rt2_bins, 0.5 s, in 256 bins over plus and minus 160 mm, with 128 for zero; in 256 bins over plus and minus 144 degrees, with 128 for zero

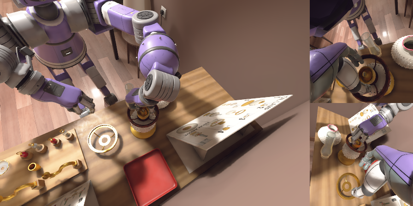R 451 -98 232, 0 0 -100, 72 69 0, 60, tips 15 9 124, 24 84 125, 7 84 125, -10 40 66. L 567 83 185, 17 5 -98, 95 26 18, 59, tips 15 -10 124, 24 -84 125, 6 -84 125, -10 -40 66. Camera 778 -81 672, -36 38 -85, 65 76 7

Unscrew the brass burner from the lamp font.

0 128 128 128 128 128 128 95 128 128 128 128 128 128 128 128 128 128 128 128 128 128 112 128 128 128 145 128 124 128 128 134 128 128 134 128 128 128 128
